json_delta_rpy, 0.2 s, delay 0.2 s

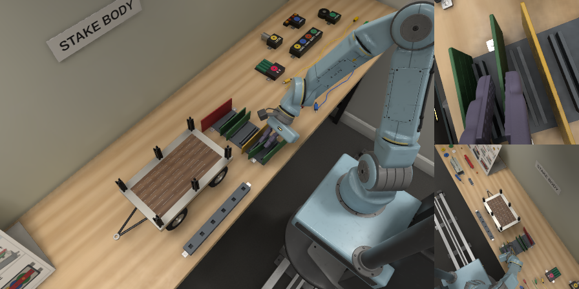R 394 124 901, 11 69 -72, 98 -17 -1, 12. Base. Camera 146 596 1740, 36 -37 -86, -74 -67 -2

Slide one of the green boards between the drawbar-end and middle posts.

{"arm": {"position": {"x": -0.8, "y": 0.3, "z": -0.5}, "grip": 0.00}}
